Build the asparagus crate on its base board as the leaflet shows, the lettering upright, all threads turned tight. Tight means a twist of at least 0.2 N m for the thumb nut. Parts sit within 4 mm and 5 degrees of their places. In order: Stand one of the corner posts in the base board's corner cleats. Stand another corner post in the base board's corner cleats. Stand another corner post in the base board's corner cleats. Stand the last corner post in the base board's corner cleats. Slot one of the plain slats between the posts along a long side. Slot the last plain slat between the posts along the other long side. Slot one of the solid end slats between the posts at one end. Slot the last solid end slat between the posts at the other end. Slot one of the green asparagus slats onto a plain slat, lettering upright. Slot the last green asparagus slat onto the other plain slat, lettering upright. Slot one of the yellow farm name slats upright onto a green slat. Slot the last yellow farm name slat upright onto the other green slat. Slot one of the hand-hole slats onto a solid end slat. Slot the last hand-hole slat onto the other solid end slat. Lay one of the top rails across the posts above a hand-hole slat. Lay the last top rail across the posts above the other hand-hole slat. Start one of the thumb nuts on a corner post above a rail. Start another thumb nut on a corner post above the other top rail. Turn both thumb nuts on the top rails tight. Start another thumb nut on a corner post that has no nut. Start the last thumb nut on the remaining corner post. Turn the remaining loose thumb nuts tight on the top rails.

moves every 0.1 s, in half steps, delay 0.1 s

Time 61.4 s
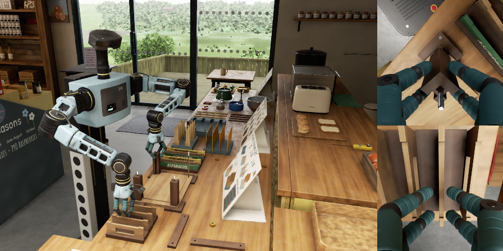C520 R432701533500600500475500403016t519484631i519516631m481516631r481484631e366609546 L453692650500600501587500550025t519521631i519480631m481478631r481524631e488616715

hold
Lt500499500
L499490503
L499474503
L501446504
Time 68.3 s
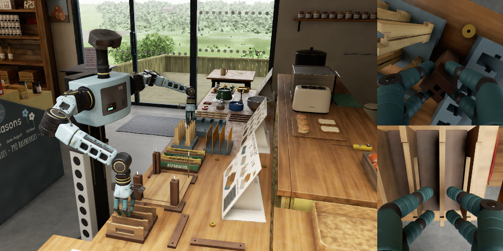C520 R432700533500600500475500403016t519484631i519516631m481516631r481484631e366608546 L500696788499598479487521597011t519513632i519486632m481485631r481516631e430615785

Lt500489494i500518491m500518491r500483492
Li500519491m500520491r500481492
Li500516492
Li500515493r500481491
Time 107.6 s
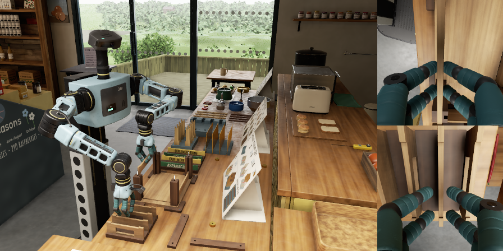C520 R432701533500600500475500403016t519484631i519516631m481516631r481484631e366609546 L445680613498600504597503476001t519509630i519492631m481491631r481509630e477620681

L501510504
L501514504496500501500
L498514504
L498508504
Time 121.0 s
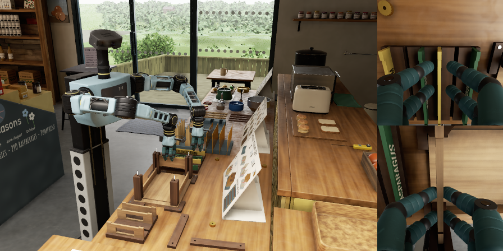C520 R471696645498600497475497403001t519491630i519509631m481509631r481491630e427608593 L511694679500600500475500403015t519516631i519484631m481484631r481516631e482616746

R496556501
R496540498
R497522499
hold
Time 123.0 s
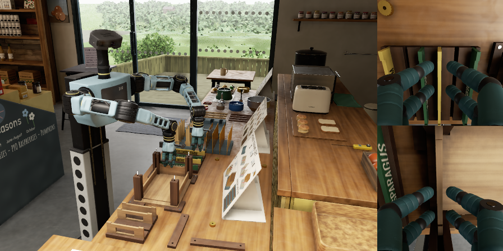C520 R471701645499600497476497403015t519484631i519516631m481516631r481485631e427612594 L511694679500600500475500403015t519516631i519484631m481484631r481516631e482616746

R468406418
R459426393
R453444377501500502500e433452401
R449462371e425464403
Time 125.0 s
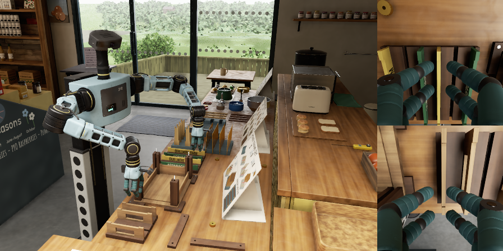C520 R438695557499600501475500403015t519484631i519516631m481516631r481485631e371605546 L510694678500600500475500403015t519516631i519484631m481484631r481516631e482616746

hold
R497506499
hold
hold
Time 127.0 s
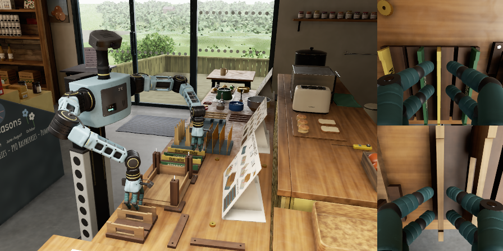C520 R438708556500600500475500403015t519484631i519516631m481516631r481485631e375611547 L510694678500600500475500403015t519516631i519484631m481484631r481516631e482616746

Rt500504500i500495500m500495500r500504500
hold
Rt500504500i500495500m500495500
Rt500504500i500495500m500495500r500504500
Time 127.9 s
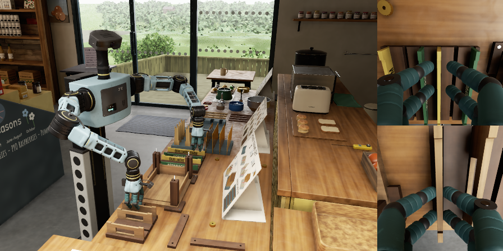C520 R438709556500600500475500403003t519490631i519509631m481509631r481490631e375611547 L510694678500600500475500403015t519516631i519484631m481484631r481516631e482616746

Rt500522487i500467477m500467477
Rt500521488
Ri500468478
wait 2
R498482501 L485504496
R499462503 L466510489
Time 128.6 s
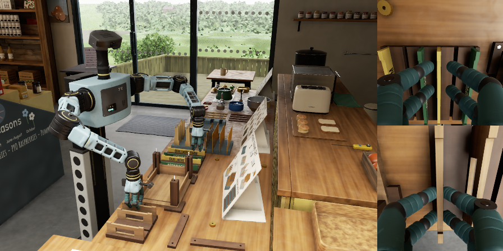C520 R438709556500600500475500403001t519491630i519509631m481509631r481491630e375611547 L510694678500600500475500403015t519516631i519484631m481484631r481516631e482616746

R504434509 L439520481
R509410520 L417528474
R519394535499500498500 L398534467e507510481
R526386545 L388538463500500500500
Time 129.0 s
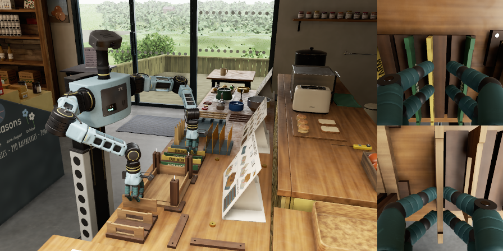C520 R439698558500600500475500403001t519491630i519509631m481509631r481491630e372608547 L501698675500600500475500403015t519516631i519484631m481484631r481516631e482617745

R530384555501500497500 L388538463
R532382558501500497500 L394536465
R534382561 L413528472
R534382561499500498500 L436520480
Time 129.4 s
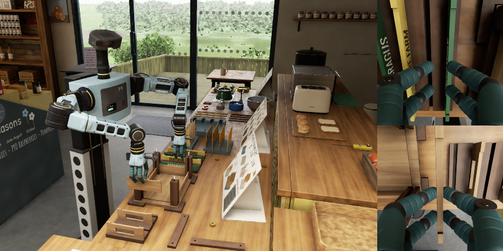C520 R444679566502600499475500403001t519491630i519509631m481509631r481491630e372601547 L483704669500600500475500403015t519516631i519484631m481484631r481516631e483620741

R534382561499500498500 L462512490
R534390561499500498500
R533426560501500497500
R531474556501500497500
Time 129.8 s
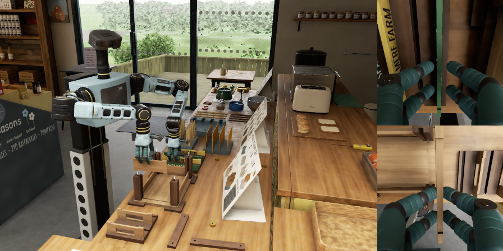C520 R450661575503600499475500403001t519491630i519509631m481509631r481491630e377595549 L477706667500600500475500403015t519516631i519484631m481484631r481516631e484622738

R522532543e542504512
R512570525e534516508
R503578512
R499566506
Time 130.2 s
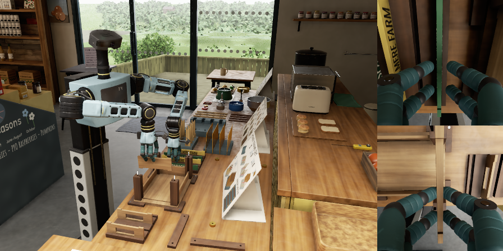C520 R454665582504600499475500403001t519491630i519509631m481509631r481491630e383594551 L477706667500600500475500403015t519516631i519484631m481484631r481516631e484623738

R497540502t500520489
hold
R498506501
hold
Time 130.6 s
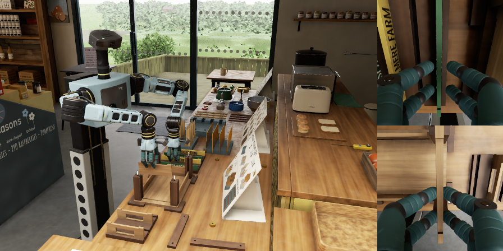C520 R454672582504600499475500403001t519491630i519509631m481509631r481491630e385596551 L477706667500600500475500403015t519516631i519484631m481484631r481516631e484623738

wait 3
R497500499
R498504501497500499500
R500506500
R500506500
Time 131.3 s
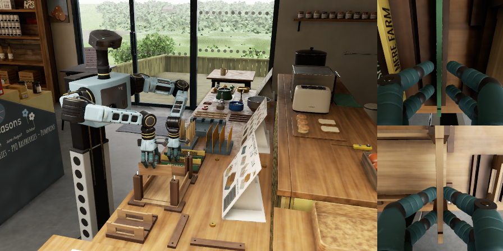C520 R454673582505600499475500403001t519491630i519509631m481509631r481491630e385597551 L477706667500600500475500403015t519516631i519484631m481484631r481516631e484623738

R500506500
R498506501
R498508501
R497508499
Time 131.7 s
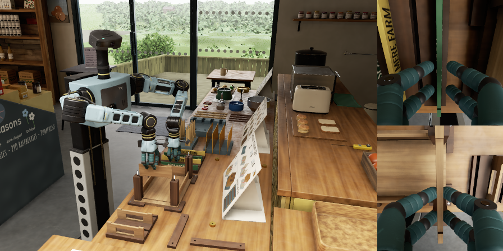C520 R455674582505600498475499403001t519491630i519509631m481509631r481491630e386597551 L477706667500600500475500403015t519516631i519484631m481484631r481516631e484623738

R496506501501498502500
R496504501
R497504502501500504500
R498506501501500504500
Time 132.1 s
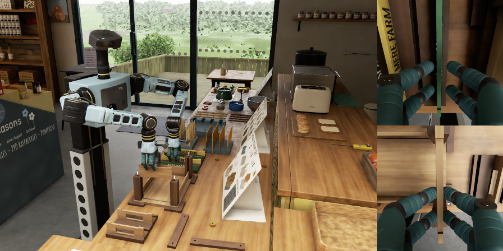C520 R454675582504600498476499403001t519491630i519509631m481509631r481491630e386598551 L477706667500600500475500403015t519516631i519484631m481484631r481516631e484623738

R501512502502500506500
R503516501502500506500
hold
R500506500
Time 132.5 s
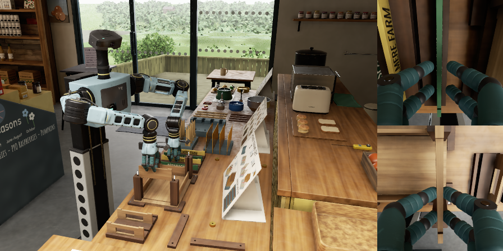C520 R455677582501600499475499403001t519491630i519509631m481509631r481491630e388599552 L477706667500600500475500403015t519516631i519484631m481484631r481516631e484623738

hold
hold
R497516499
R498536501
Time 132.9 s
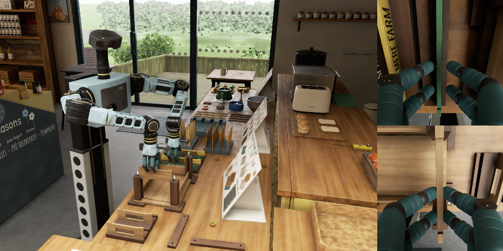C520 R455678582500600499475499403001t519491630i519509631m481509631r481491630e389599552 L477706667500600500475500403015t519516631i519484631m481484631r481516631e484623738

R498562501
R498580501
R498594501
R498596501
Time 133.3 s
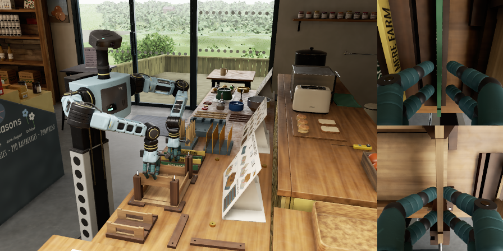C520 R455688582499600499475499403001t519491630i519509631m481509631r481491630e391603553 L477706667500600500475500403015t519516631i519484631m481484631r481516631e484623738

R498588501e525538512
R498576501
R497558499t500519490i500467477m500467477r500531479
R498540501
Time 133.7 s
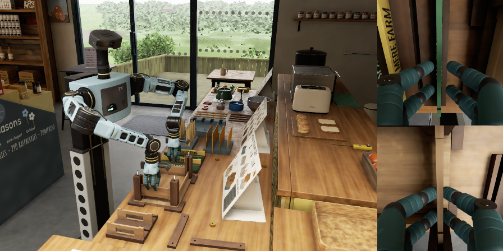C520 R455703582499600499475499403001t519491630i519509631m481509631r481491630e395609554 L477706667500600500475500403015t519516631i519484631m481484631r481516631e484622738

R496522501
hold
hold
R498500501
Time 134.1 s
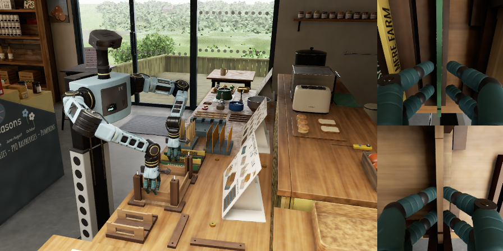C520 R455707582500600499475499403001t519491630i519508631m481508631r481491630e396612555 L477706667500600500475500403015t519516631i519484631m481484631r481516631e484622738

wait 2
Rt500510495i500482490m500482490r500517491
Rt501500500i500500501m500499500r500499500
Rt500498500i500502500m500502500r500498500
Rt500496500i500504500m500504500r500496500
hold
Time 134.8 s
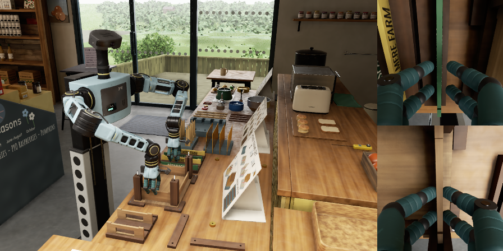C520 R455706582500600499475499403005t519489630i519510631m481510631r481489630e396612555 L477706667500600500475500403015t519516631i519484631m481484631r481516631e484622738

hold
Ri500503500m500503500
Rt500499501i500503500m500503500r500498501
Rt500498501 L498504501
Ri500502500m500502500 L497514502
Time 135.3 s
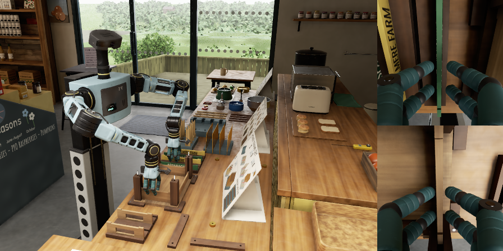C520 R455707582500600499475499403012t519486630i519515631m481515631r481486631e396612555 L477706667500600500475500403015t519516631i519484631m481484631r481516631e484622738

R498490501 L497524502
R498476501r500499500 L497530502
R496454498 L497532502
R493428490 L497532502
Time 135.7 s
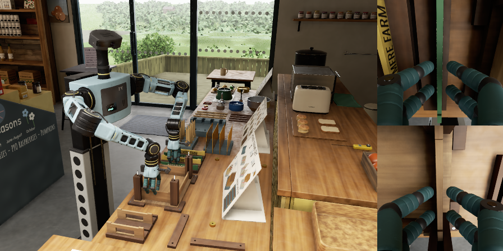C520 R455705582500600499475499403015t519484631i519516631m481516631r481485631e395611555 L477710667500600500475500403015t519516631i519484631m481484631r481516631e484624737

R481420469 L497524502t500494500i500506500m500505500r500496500
R468428442 L498514501
R453454416 Lt500494500m500505500r500496500
R444484400 Lt500494500i500506500m500505500r500496500
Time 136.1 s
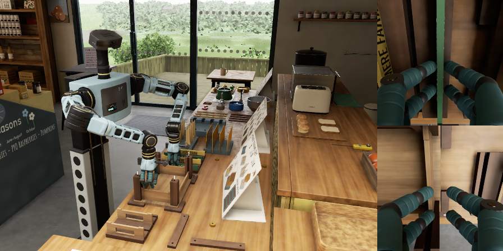C520 R452693576500600499475499403015t519484631i519516631m481516631r481484631e389606551 L477714667500600500475500403007t519511631i519488631m481488631r481513631e483626736

R442510392e428500479 Lt500499499i500501499m500505500r500496500
R442528392 Lt500500499m500500499r500496500
R445536397 L498500501t500493497i500508497m500507497r500495498
R448538405500500500500 Lt500484493i500522490m500520490r500482491
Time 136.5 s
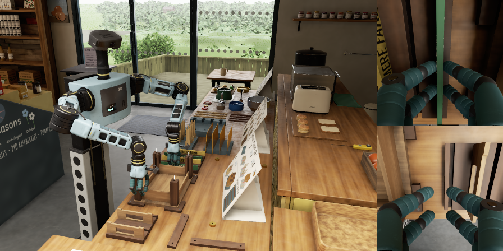C520 R443694559500600500475500403015t519484631i519516631m481516631r481484631e376605547 L477714667500600500475500403006t519511631i519488631m481489632r481510631e483626736

R454534418 Lt500477488i500533480m500532480r500471481
R465526437500502500500 Lt500476486i500536476m500535477r500468478
R475518459 Lm500534477
hold
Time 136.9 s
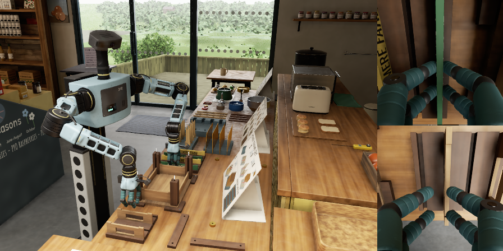C520 R436700546500600500475500403015t519484631i519516631m481516631r481484631e369608546 L477714667500600500475500403001t519508631i519491631m481491631r481509630e483626736

hold
hold
hold
hold
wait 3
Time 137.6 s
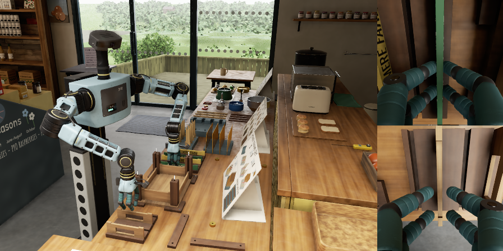C520 R435701544500600500475500403015t519484631i519516631m481516631r481484631e367609546 L477714667500600500475500403001t519508631i519491631m481491631r481509630e483626736

hold
L499500503
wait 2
L499482503
L498460501
R498498501 L498426501500498500500e503464512
L496398498500496500500
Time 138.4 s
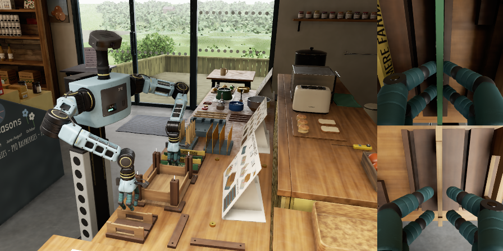C520 R435701544500600500475500403015t519484631i519516631m481516631r481484631e368609546 L477712667500600500475500403001t519508631i519491631m481491631r481509630e483625737

L496376493500492500500
L491366487500490500500
L485362478503482501500
L479362469503474501500
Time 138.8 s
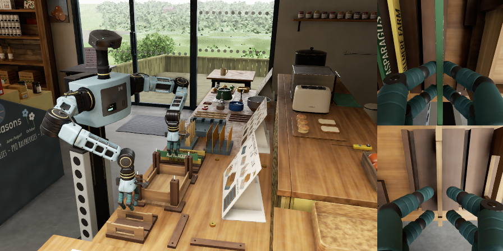C520 R435701544500600500475500403015t519484631i519516631m481516631r481484631e368609546 L477694666500600499478499402001t519508631i519491631m481491631r481509630e484618740

L471368454503462501500
Re502500499 L462378441503450501500e520452433
L450396423503436501500e521456406
L442416407502422499500e517460382
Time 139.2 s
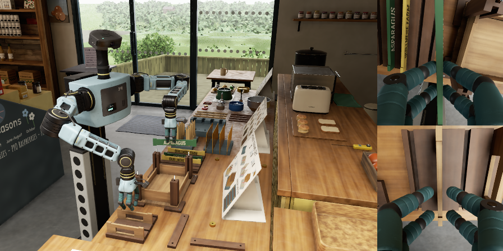C520 R435701544500600500475500403015t519484631i519516631m481516631r481484631e368609546 L473673660501600500497500400001t519508631i519491631m481491631r481509630e486611735

L434444392502410499500e509472363
L429466384501404497500
L426488381499400498500
L425502379499400498500
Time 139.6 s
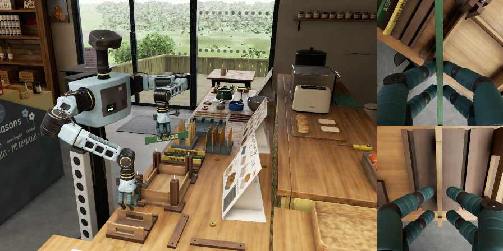C520 R435701544500600500475500403015t519484631i519516631m481516631r481484631e368609546 L463662643501600502543502410001t519508631i519491631m481491631r481509630e488605714

L426518381499400498500
L429536388499404498500
L439558403498416497500
L451576424498434497500
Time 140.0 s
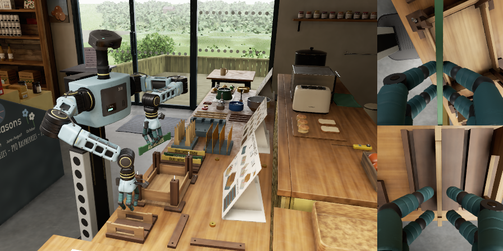C520 R435701544500600500475500403015t519484631i519516631m481516631r481484631e367609546 L451664624501600504584502446001t519508631i519491631m481491631r481509630e483606691

L467576452498456497500
L483566475t500477488r500468478
L494542492497490499500
hold
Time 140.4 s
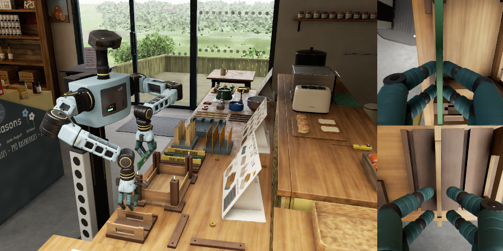C520 R435701544500600500475500403015t519484631i519516631m481516631r481484631e368609546 L445675613501600505597500474001t519508631i519491631m481491631r481509630e477611680

hold
L499502503
hold
hold
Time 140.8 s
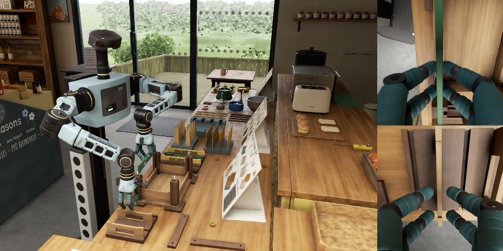C520 R435701544500600500475500403015t519484631i519516631m481516631r481484631e368609546 L445678613501600504597500475001t519508631i519491631m481491631r481509630e477613679

hold
hold
L501498504
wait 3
L501500504
L499502506501502502500
L500502507502502503500
L500502507502502503500
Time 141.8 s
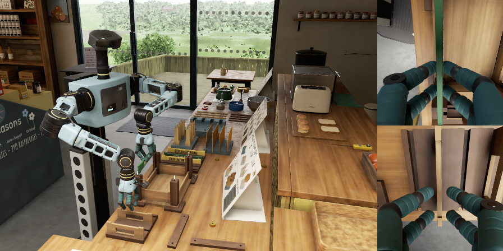C520 R435701544500600500475500403015t519484631i519516631m481516631r481484631e367609546 L445678613501600504597500475001t519508631i519491631m481491631r481509630e477613680

L501504504
L501506504
L499508503
L498508504
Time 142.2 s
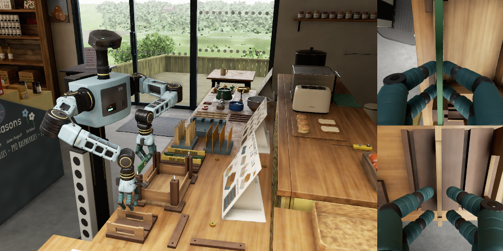C520 R435701544500600500475500403015t519484631i519516631m481516631r481484631e367609546 L445679614499600505597502474001t519508631i519491631m481491631r481509630e477613680

L498506501
L498506501498500501500
L498504501
L498506501496500501500
